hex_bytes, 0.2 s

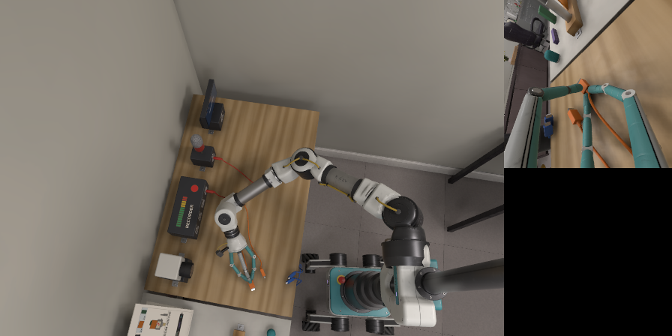R -71 1607 83, 28 58 -76, -19 81 55, 10, tips 0 -18 199, 7 3 200, -8 3 200. Camera 1619, -3 95 32, 100 4 0

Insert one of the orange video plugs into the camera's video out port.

81874276D800800800FFF800800800800800800800800800
